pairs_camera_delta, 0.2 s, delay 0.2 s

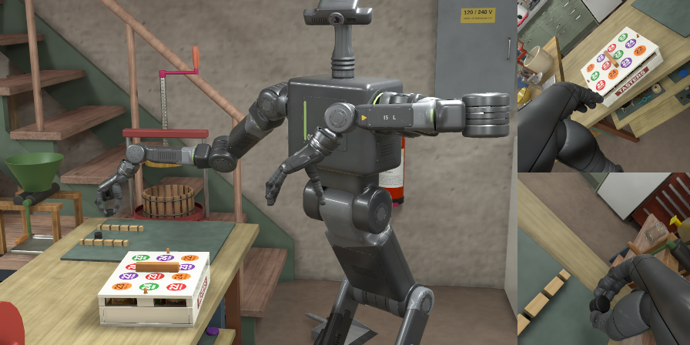R -508 130 2448, 2 97 23, -100 2 0, 17, tips 15 32 124, 24 63 126, 6 65 125, -10 40 61, -21 40 55. L 89 63 1666, 2 97 23, 98 2 -18, 96, tips 15 12 123, 21 -106 124, 4 -106 125, -13 -107 122, -28 -104 102. Base. Camera 740, -2 -97 -23

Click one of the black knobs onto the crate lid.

R: position x=+20 y=-58 z=-84 rotation rx=-0.1 ry=-6.1 rz=-1.2 grip=-15 thumb thumb_x=+1 thumb_y=+11 thumb_z=-3 index index_x=-1 index_y=-7 index_z=-2 middle middle_x=+0 middle_y=-5 middle_z=-2 ring ring_x=+0 ring_y=+1 ring_z=-4 little little_x=+0 little_y=+1 little_z=-3 | L: position x=+0 y=+0 z=+0 rotation rx=+0.1 ry=+0.0 rz=+0.1 | base forward=+0 left=+0 turn_left=+0.0
